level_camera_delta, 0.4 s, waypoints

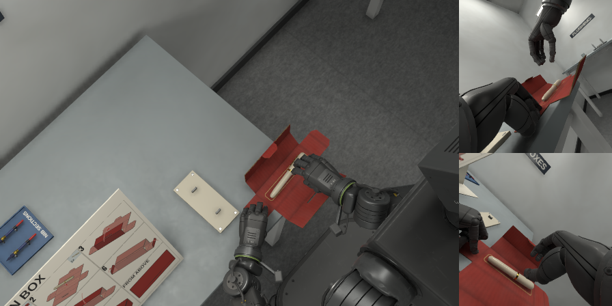R 150 1377 407, -33 89 32, -67 -46 58, 24, tips 13 21 105, 18 58 106, 3 58 106, -11 58 102, -23 59 92. L 66 1460 347, 21 70 69, -7 71 -70, 0, tips 18 -37 68, 14 -42 105, 5 -37 62, -9 -34 56, -19 -33 50. Base. Camera 1467, -1 95 32, 100 1 0

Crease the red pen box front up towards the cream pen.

R509507414508493524542t500479500i500522500m500522500r500521501l500518498 L500503500500500500500t500500500i499499499m500500500r500500500l500500500 B500500500
